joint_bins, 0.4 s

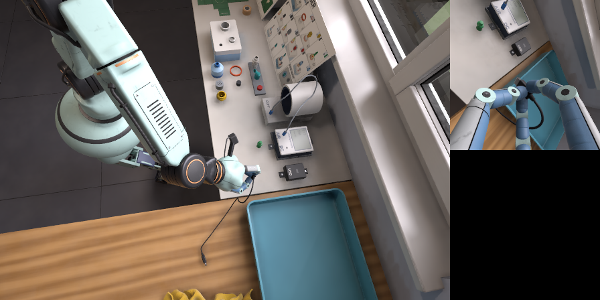R joints 46 15 114 75 44 -54, 447 -272 256, 67 14 -73, 53 -78 34, 6, tips 0 -5 141, 13 3 144, -14 2 144. Torso joints 198. Base. Camera 352 -428 913, 2 33 -94, 100 2 3

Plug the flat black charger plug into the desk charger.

101 146 110 137 114 79 0 128 127 129 128 128 128 128 128 128 128 128 128 128
